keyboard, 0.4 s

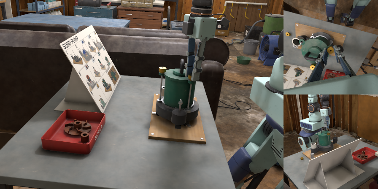R 184 282 844, 0 100 0, 39 0 -92, 25. Base. Camera 481, 2 40 92, 100 -5 0

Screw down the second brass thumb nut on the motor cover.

> e8 z15
